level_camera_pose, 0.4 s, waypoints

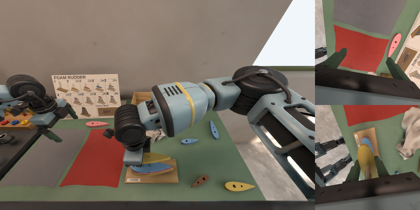R -68 412 154, 0 100 0, 1 0 100, 39. L -402 392 274, 1 100 1, 0 -1 100, 110. Base. Head 0 43. Camera 586, 0 68 73, 100 0 0
R483603288500600500501500600039 L399598318501600501500499600110 B500500500 E500500

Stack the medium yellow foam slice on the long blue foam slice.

R483604288500600500501500600038 E500499
